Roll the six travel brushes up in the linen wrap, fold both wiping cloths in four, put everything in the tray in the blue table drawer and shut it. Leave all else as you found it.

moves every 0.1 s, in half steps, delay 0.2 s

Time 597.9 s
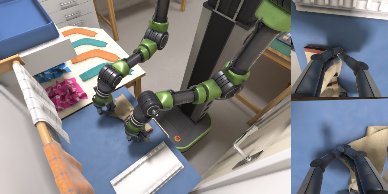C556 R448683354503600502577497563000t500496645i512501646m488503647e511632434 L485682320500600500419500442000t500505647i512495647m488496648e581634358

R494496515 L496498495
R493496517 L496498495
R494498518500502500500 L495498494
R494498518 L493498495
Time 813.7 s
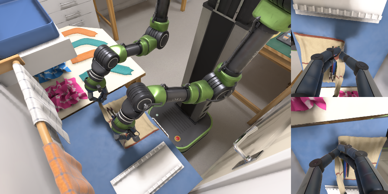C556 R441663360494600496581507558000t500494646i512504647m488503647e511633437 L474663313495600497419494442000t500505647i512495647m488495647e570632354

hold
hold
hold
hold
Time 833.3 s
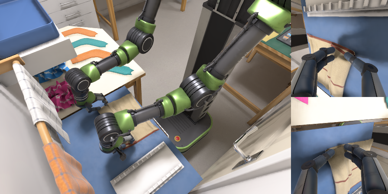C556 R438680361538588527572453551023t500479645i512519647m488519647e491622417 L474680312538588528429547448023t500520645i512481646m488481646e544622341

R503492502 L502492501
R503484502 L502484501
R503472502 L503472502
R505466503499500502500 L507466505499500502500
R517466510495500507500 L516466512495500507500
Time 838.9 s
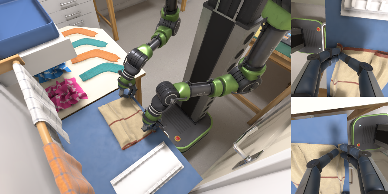C556 R473683379500600500582500558001t500490645i512509647m488508647e530633464 L503684332500600500419500441000t500506641i512493644m488493644e600633364

Rt500506500i500494500m500494500 Li500503500
Rt500501499m500494499 Lt500496499m500505499
Rt500506498i500495498m500495498 Li500504499
Rt500512495i500491496m500491496 Lt500495498
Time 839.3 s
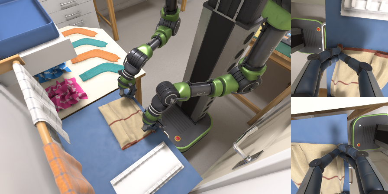C556 R473683379500600499582501558000t500492647i512505648m488505648e530633464 L503683332500600500419500441000t500506642i512494644m488493644e600633364

Rt500517492i500488494m500488494 Lt500494498i500504499m500506498
Rt500517492i500487494
hold
Lt500494497i500505498
hold
Lm500507498
hold
hold
Lt500493497
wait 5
R500500503 L500498500
R499496502 L500492500
R500490500 L498488499i500505498
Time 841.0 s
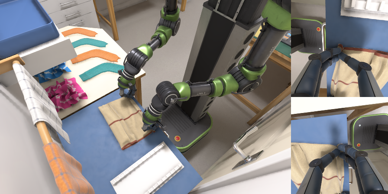C556 R473683379500600500582501558000t500493646i512505648m488504647e530633464 L503683332500600500419500441000t500505643i512495645m488493645e600633364

R500486500 L500486500
R500484500 L500484500
R500484500 L500484500
R500488500
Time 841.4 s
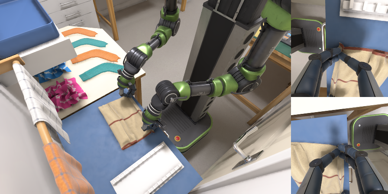C556 R472681379500600500582500558000t500493646i512505648m488504647e530633463 L502681332500600500419500441000t500505643i512495645m488493645e600633364

hold
hold
hold
hold
hold
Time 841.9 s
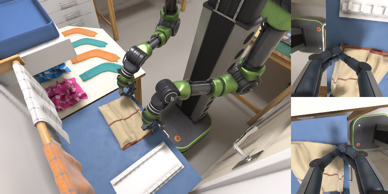C556 R472680379500600500582500558000t500493646i512505648m488504647e530633463 L502680332500600500419500441000t500505643i512495645m488493645e599633364

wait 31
R500494500 L500496500
R497490498 L498492499
R493484495 L495486497
R491478496 L493482495
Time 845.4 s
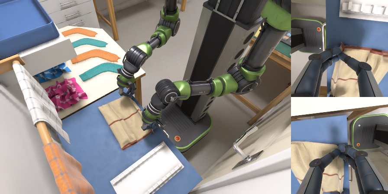C556 R472679379500600500582500558000t500493646i512505648m488504647e530633463 L502680332500600500419500441000t500505643i512495645m488493645e599633364

R489474495 L489478495
R487470494 L487476494
R486470492 L487476494
R484470491 L487476491
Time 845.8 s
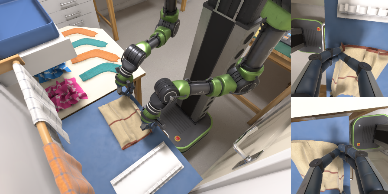C556 R470676378500600500582500558000t500493646i512505648m488504647e529633461 L501677331500600500419500441000t500505643i512495645m488493645e597634363

R484474491 L485476490
R482474487 L485478490
R482474487 L485478490
R482474487 L484478491
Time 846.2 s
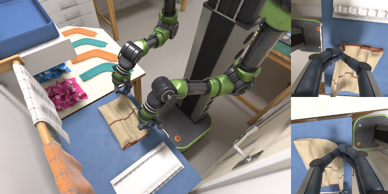C556 R467671376500600500582500558000t500493646i512505648m488504647e527634457 L498673329500600501419500441000t500505643i512495645m488493645e594634362

R481474489 L483478490
R481476489 L481478489
R478478487 L482482487501500498500
R478482487501500498500 L482484487
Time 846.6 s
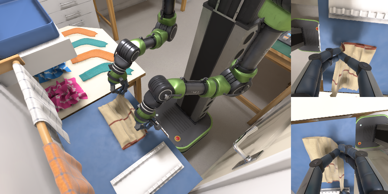C556 R463666373500600500582500558000t500494646i512505648m488504647e524634452 L494669327500600500419500441000t500505643i512495645m488493645e588634361

R477484484502500497500 L480486486502500497500
R476486483 L479488485
R474486481502500497500 L479490485502500497500
R473488483502500497500 L478490487502500497500
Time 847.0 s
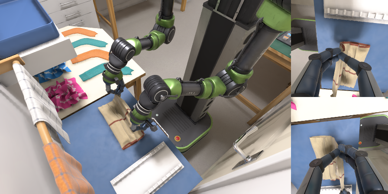C556 R459663370501600501582499558000t500494646i512505648m488504647e520634446 L491666324502600502419502441000t500505643i512495645m488493645e582634359

R473490483503500495500 L478492487503500495500
R473492483503500495500 L476492485503500495500
R473494483505500493500 L477494484505500493500
R473498483506500492500 L477498484506500492500
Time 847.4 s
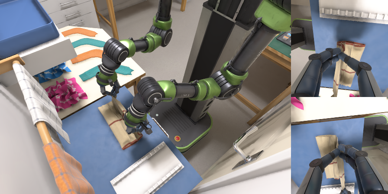C556 R455661367503600502581496558000t500494646i512505648m488504647e516634441 L487665322504600503419505441000t500505643i512495645m488493645e577634357

R474500481506500492500 L477502484506500492500
R474502481507500490500 L476504485507500490500
R473504483507500490500 L476504485507500490500
R473506483508500489500 L477504484508500489500
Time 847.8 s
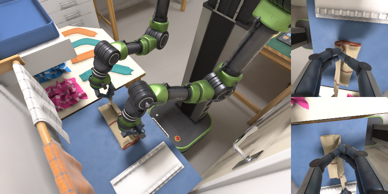C556 R450661364508600506581490558000t500494646i512505648m488504647e510632435 L482665319509599507419511442000t500505643i512495645m488493645e570632354

R474506484508500489500 L479504485508500489500
R477506484507500490500 L480504486507500490500m500507497
R482504487506500492500 L485504490506500492500
R486502492 L489502492
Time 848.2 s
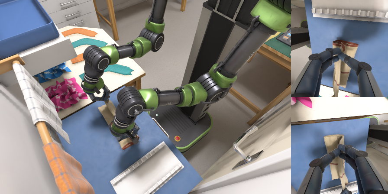C556 R445662361515598511580481557000t500494646i512505648m488504647e504630428 L478666316516598512421519442000t500505643i512495645m488493645e561630350

hold
R497498500500500500500
L502498501500500500500
hold
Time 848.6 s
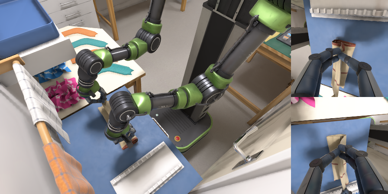C556 R442663359519597513579477556000t500494646i512505648m488504647e500628424 L476666314519597514421524443000t500505643i512495645m488493645e557628348

hold
hold
hold
hold
hold
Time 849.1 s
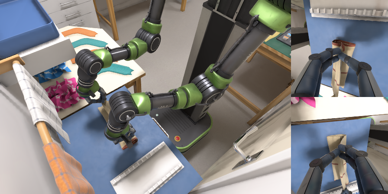C556 R442663359519597513579477556000t500494646i512505648m488504647e500628424 L476666314519597515421524443000t500505643i512495645m488493645e557628348

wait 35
R500502500501500498500 L500500500501500498500
R497504498502500497500 L497502498502500497500
R492508494505500493500 L493506495505500493500
R487512491506500492500 L490510493507500490500
R485516490507500490500 L486512492508500489500
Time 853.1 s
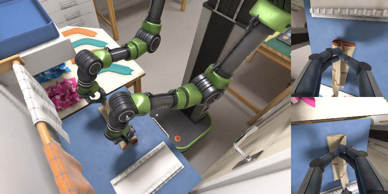C556 R441663358520597514579475556000t500494646i512505648m488504647e499627423 L475666314520597515422525443000t500505643i512495645m488493645e556628348

R483516490508500489500 L486514492508500489500
R483516490508500489500 L484514491507500490500
R484516491508500489500 L487512491507500490500
R485516490507500490500 L487514491507500490500
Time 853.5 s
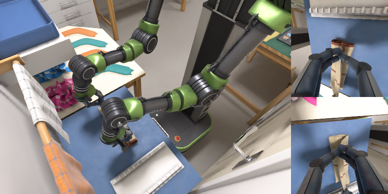C556 R439666357526595518577468555000t500494646i512505648m488504647e495625419 L473669313527594520424533445000t500505643i512495645m488493645e550625345

R486518492507500490500 L489514492507500490500
R486520492507500490500 L489514495507500490500
R487522494506500492500 L491514496506500492500
R489522495505500493500 L491514496506500492500
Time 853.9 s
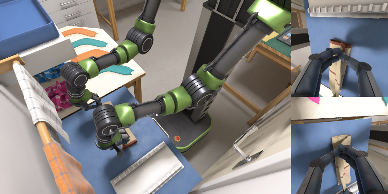C556 R436670355533591524574459553000t500494646i512505648m488504647e488620413 L470672311534591525426542447000t500505643i512495645m488493645e543621341

R492522497505500493500 L493516495505500493500
R492520497505500493500 L493514495503500495500
R494520498503500495500 L495514497503500495500
R494516498502500497500 L497510498503500495500
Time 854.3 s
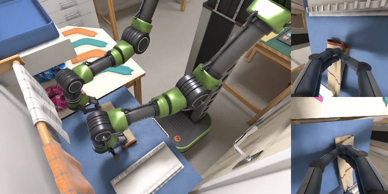C556 R434674354537589527572454551000t500494646i512505648m488504647e485617411 L469675310538588528428547448000t500505643i512495645m488493645e539619339

R496512499 L498508499
R498504499501500498500
hold
hold
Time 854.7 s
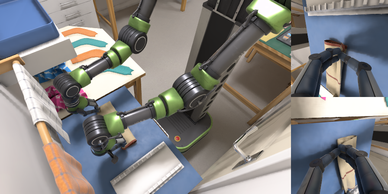C556 R432677353540587529571451550000t500494646i512505648m488504647e483615409 L468677309541586530430550449000t500505643i512495645m488493645e537616338

hold
hold
hold
hold
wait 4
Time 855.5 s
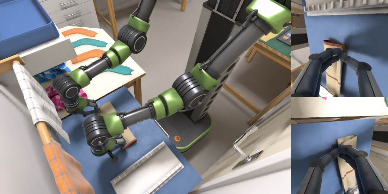C556 R432677353541587529571450550000t500494646i512505648m488504647e482614408 L468677309541586530430550449000t500505643i512495645m488493645e536616337

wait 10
Rt500511494i500492495m500493495 Lt500497499i500502499m500504498
Rt500499498i500503498m500504498 Lt500506501i500494501m500496500
Rt500488499i500512499m500513499 Lt500514503i500487502m500489501
Rt500485500i500514499m500514500 Lt500515503i500487502m500487501
Rm500512501 Lm500490501
Rt500494500i500506500
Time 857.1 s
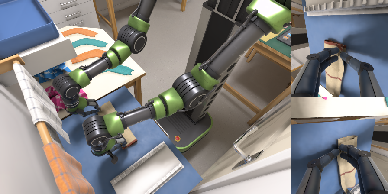C556 R432677353541587529571450550006t500488645i512511646m488511646e482614408 L468677309541586530430550449009t500513644i512487646m488488646e536616337

Rm500502500 Lm500499500
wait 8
R500498500499500502500 L500498500499500502500
R497496498498500503500 L497496498498500503500
R493494495495500507500 L493494495495500507500
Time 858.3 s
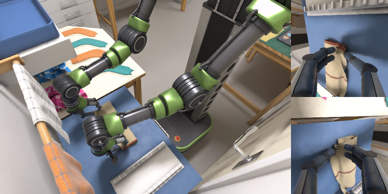C556 R432677353541587529571450550023t500479645i512519646m488519646e482614408 L468677309541586530430550449023t500520646i512481647m488481646e536616337

R490490493493500510500 L490490493494500508500
R489490492491500513500 L489490492492500511500
R487488491490500515500 L487488491490500515500
R489488492488500516500 L489490492488500516500
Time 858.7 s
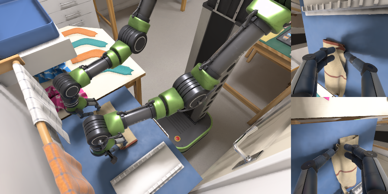C556 R431677352538589527572454551023t500479645i512519646m488519646e483615409 L466677308538588528428547448023t500520646i512481647m488481646e537617338

R490488493488500516500 L490488493488500516500
R490488493488500516500 L490488493488500516500
R490488493488500516500 L490488493488500516500
R492486494488500516500 L492488494488500516500
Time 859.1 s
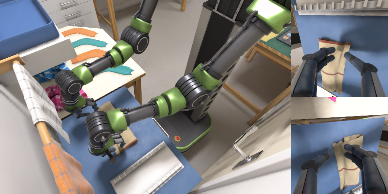C556 R428675350529594520576465554023t500479645i512519646m488519646e486618411 L463675306529593522424536445023t500520646i512481647m488481646e540619339

R493484495488500516500 L493484495488500516500
R496484499488500516500 L496482499488500516500
R498480499488500516500 L497480500487500518500
R500480500488500516500 L500480500488500516500
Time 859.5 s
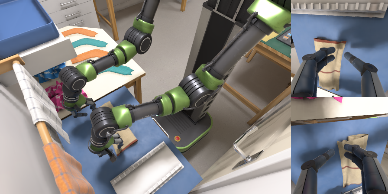C556 R426673348519597514579477556023t500479645i512519646m488519646e489620414 L461673305520597515421525443023t500520646i512481647m488481646e544622341

R500480500490500515500 L500480500490500515500
R502486501492500511500 L500484500492500511500
R502488501494500508500 L500488500494500508500
R502494501497500505500
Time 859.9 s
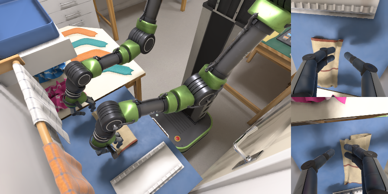C556 R425670348509599506581489558023t500479645i512519646m488519646e493624418 L461669304510599507420512442023t500520646i512481647m488481646e548624344

R500496500
hold
hold
hold
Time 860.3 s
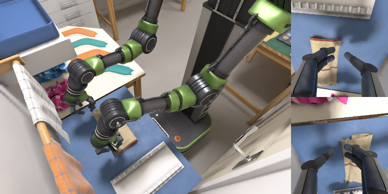C556 R425668348506600504581493558023t500479645i512519646m488519646e494625419 L460668304506600505419508442023t500520646i512481647m488481646e550625345

R505498506 L508498503
R512500511501500498500 L513500506501500498500
R522500518502500497500 L521502512502500497500
R528502523503500495500 L528502515503500495500
R532502528505500493500 L533504519505500493500
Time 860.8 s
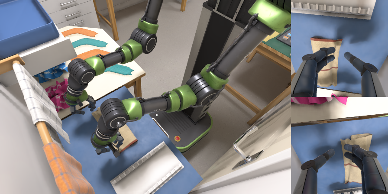C556 R426668348506600504581493558023t500479645i512519646m488519646e495625420 L461668305506600505419508442023t500520646i512481647m488481646e551626345

R535502530506500492500 L537504521505500493500
R537502531506500492500 L537504521505500493500
R537502531506500492500 L537502521506500492500
R536502533506500492500 L537502521506500492500
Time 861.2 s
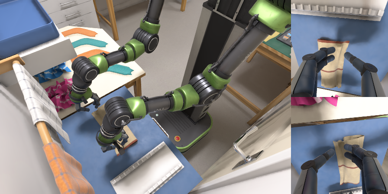C556 R431669353509599506581489558023t500479645i512519646m488519646e498627423 L466669308510599508420512442023t500520646i512481647m488481646e554627347

R536504533506500492500 L537502521506500492500
R536504533506500492500 L537506521506502492500
R537504531506500492500 L537506521506502492500
R535506530506500492500 L538508519506500492500
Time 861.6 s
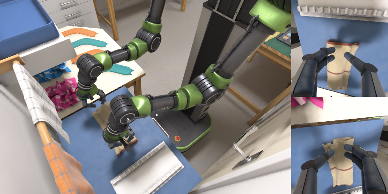C556 R438669359514598510580483557023t500479645i512519646m488519646e501629426 L473670311514598511420518442023t500520646i512481647m488481646e558629348

R535510530507500490500 L537510521507500490500
R531516525508500489500 L532516518508500489500
R526520519509500487500 L526522516510500485500
R520522514509500487500 L520522514509500487500
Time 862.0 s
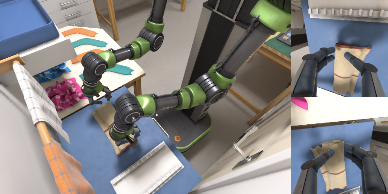C556 R444671364519597513579476556023t500479645i512519646m488519646e504630430 L480671315519597514421524444023t500520646i512481647m488481646e561630350

R513518509507500490500 L513516509507500490500
R508510506505500493500 L508508506
hold
hold
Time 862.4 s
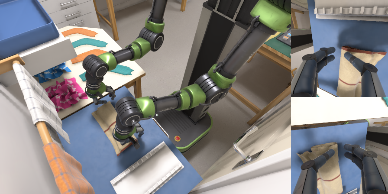C556 R448675367527595519577468555023t500479645i512519646m488519646e504630430 L483675318527594520423533445023t500520646i512481647m488481646e561630349

hold
hold
R500500500 L500502500
R500504500 L500504500
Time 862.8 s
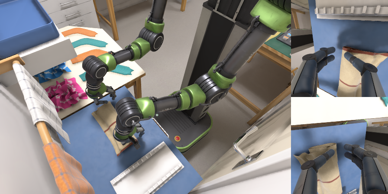C556 R448675368528594520577466555023t500479645i512519646m488519646e504630430 L484675318528594520423534445023t500520646i512481647m488481646e561630349

R502508501 L502508501
R502512501 L502512501
R502514501 L502516501
R502516501 L502516501
